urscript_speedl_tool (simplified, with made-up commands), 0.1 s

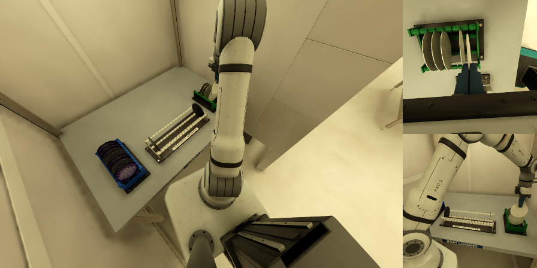R 94 487 689, 0 100 0, 74 0 -67, 0. Camera 682, 0 84 55, 100 0 0

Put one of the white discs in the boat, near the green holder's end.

speedl(in_tool([-0.062, -0.005, -0.138, 0.01, 0.01, -0.48]), a=5)
rq_move(254)
